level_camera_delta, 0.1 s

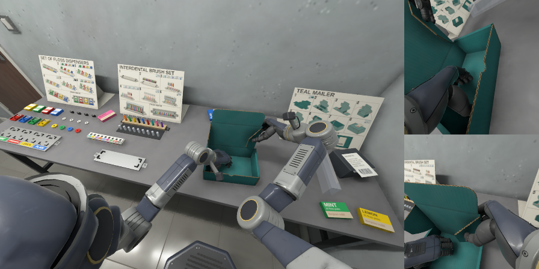R 218 480 430, -66 75 8, 14 1 99, 29, tips 12 23 125, 21 67 125, 4 65 126, -12 66 122, -28 67 109. L 86 645 361, 0 100 1, -85 1 -53, 72, tips 15 -3 124, 21 -91 125, 4 -90 125, -13 -91 121, -27 -92 108. Base. Camera 662, 0 74 67, 100 0 0

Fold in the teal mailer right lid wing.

R496502505500500500487t503513497i500493499m500500499r500495500l500496500 L499515499499500500496t501493501i500500500m499494501r500500500l499499500 B500500500
